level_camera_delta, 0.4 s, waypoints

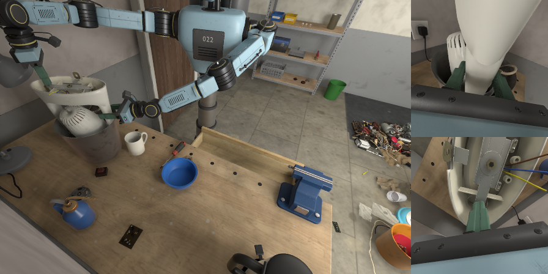R -554 344 613, -3 100 2, 47 3 -88, 0. L -394 478 619, -99 15 2, 2 0 100, 49. Camera 882, 3 70 72, 100 -5 0

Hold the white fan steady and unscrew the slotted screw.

R500500500502434498500 L499500500499500500490
